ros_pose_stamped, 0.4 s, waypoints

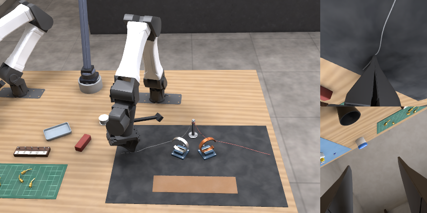R 283 -319 118, 85 27 -46, -13 94 32, 75. L 370 255 16, 10 -19 -98, 87 50 -1, 0. Camera 1164 477 870, -77 -12 -63, -12 99 -4
right_pose: {position: {x: 0.2834, y: -0.3187, z: 0.1178}, orientation: {x: 0.024, y: 0.854, z: 0.172, w: 0.491}}
right_gripper: {position: 0.0750}
left_pose: {position: {x: 0.3699, y: 0.2548, z: 0.0155}, orientation: {x: 0.496, y: 0.861, z: -0.058, w: 0.091}}
left_gripper: {position: 0.0000}

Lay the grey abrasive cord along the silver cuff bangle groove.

left_pose: {position: {x: 0.4121, y: 0.2393, z: 0.1176}, orientation: {x: 0.505, y: 0.838, z: -0.100, w: 0.179}}
